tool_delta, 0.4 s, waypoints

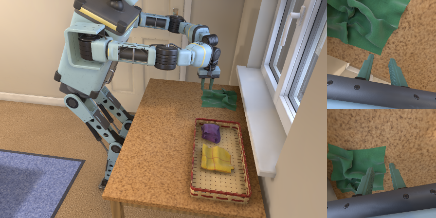R 254 693 1220, 0 100 5, -100 1 -9, 34. L 275 693 1374, 1 100 -5, -100 1 -9, 34. Base. Camera 1561, 1 57 82, 100 -2 0

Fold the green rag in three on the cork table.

R500500500 L500500500 B500513500
